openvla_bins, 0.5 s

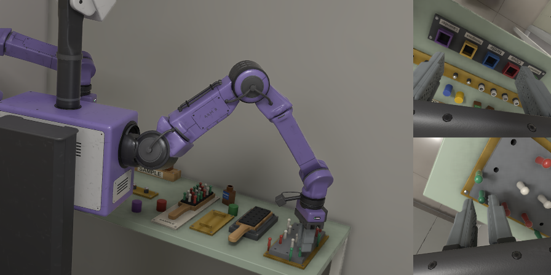R 274 302 1712, -10 95 31, -23 -33 92, 18. L -403 -21 1924, -10 95 31, -98 -15 13, 94. Base. Camera 847, 10 -95 -31

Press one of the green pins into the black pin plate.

128 129 129 128 128 128 50 128 128 128 128 128 128 255 128 128 128
